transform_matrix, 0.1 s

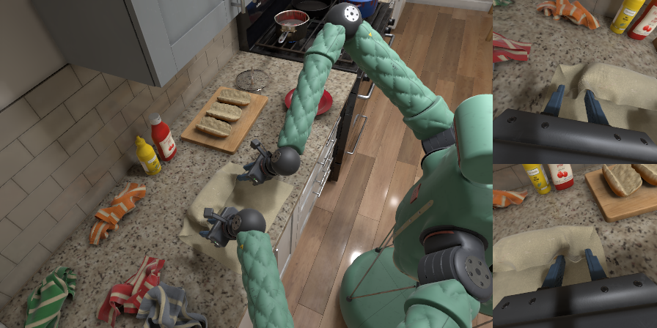R 719 58 495, 74 -11 -66, -14 -99 0, 38. L 753 292 496, 74 -11 -66, -15 -99 0, 39. Base. Camera 411 681 1366, 27 -58 -76, -94 -33 -8
right matrix: 0.653 -0.144 0.744 0.719 -0.094 -0.990 -0.109 0.058 0.752 0.001 -0.659 0.495; gripper: 0.038
left matrix: 0.654 -0.145 0.743 0.753 -0.092 -0.989 -0.112 0.292 0.751 0.005 -0.660 0.496; gripper: 0.039
base: 0.000 0.000 0.000

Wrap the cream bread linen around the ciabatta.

right matrix: 0.685 -0.144 0.714 0.692 -0.098 -0.990 -0.106 0.059 0.722 0.003 -0.692 0.507
left matrix: 0.686 -0.147 0.713 0.725 -0.098 -0.989 -0.109 0.298 0.721 0.005 -0.693 0.507
